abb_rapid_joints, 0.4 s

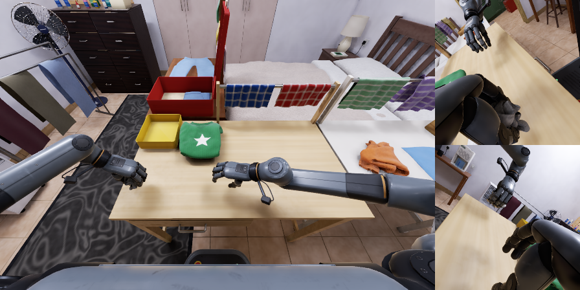R joints 41 71 -81 118 -49 8 103, 397 -24 851, 10 35 -93, 29 88 37, 49, tips 16 14 123, 27 80 125, 6 80 125, -16 80 121. L joints -6 78 -8 116 109 -70 -70, 395 331 848, -5 0 -100, -5 100 0, 19, tips 17 -30 123, 25 -66 124, 6 -66 124, -14 -62 121. Torso joints 649. Base. Head 0 50. Camera 127 0 1400, 64 0 -77, 0 -100 0
T_ROB_R: MoveAbsJ [41.0,71.1,-81.2,117.5,-49.2,8.0,103.3], vmax, fine, tool0;
T_ROB_R: g_MoveTo 49.3;
T_ROB_R: Set_thumb [16.3,14.2,123.3];
T_ROB_R: Set_index [26.6,80.0,124.5];
T_ROB_R: Set_middle [5.6,80.2,124.6];
T_ROB_R: Set_ring [-15.5,79.8,121.2];
T_ROB_L: MoveAbsJ [-6.2,77.9,-7.6,115.5,109.3,-70.2,-69.7], vmax, fine, tool0;
T_ROB_L: g_MoveTo 19.5;
T_ROB_L: Set_thumb [17.2,-30.1,122.9];
T_ROB_L: Set_index [25.3,-66.1,124.5];
T_ROB_L: Set_middle [5.6,-66.1,124.4];
T_ROB_L: Set_ring [-13.9,-61.5,121.2];
Set_torso [649.3];
Set_base [0.0,0.0,0.0];
Set_head [0.0,50.0];

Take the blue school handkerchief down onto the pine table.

T_ROB_R: g_MoveTo 49.7;
T_ROB_R: Set_thumb [16.4,14.8,123.3];
T_ROB_R: Set_index [26.4,79.8,124.5];
T_ROB_R: Set_middle [5.6,79.9,124.5];
T_ROB_R: Set_ring [-15.4,79.4,121.3];
T_ROB_L: MoveAbsJ [-6.5,78.4,-6.8,115.9,109.9,-70.5,-69.5], vmax, fine, tool0;
T_ROB_L: g_MoveTo 20.8;
T_ROB_L: Set_thumb [17.2,-29.1,122.9];
T_ROB_L: Set_index [25.2,-66.5,124.5];
T_ROB_L: Set_middle [5.6,-66.2,124.4];
T_ROB_L: Set_ring [-14.1,-62.0,121.2];
Set_base [0.0,0.1,0.0];
